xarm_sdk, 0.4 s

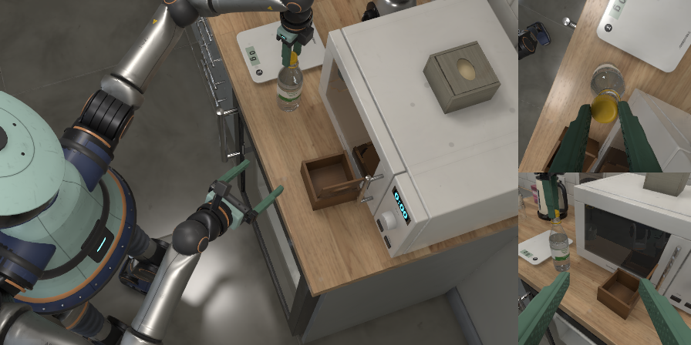R 413 246 1199, 22 88 -42, 97 -24 1, 80. L 335 576 1145, -1 0 -100, 24 97 0, 31. Camera 629 -235 2507, -16 35 -92, 90 43 1
right.set_servo_cartesian([413.0, 246.1, 1199.2, 179.1, -65.4, 77.0])
right.set_gripper_position(850)
left.set_servo_cartesian([334.6, 576.1, 1145.2, -179.9, -0.3, 166.4])
left.set_gripper_position(325)

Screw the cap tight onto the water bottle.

left.set_servo_cartesian([337.2, 580.0, 1141.2, -179.9, -0.3, 166.3])
left.set_gripper_position(2)
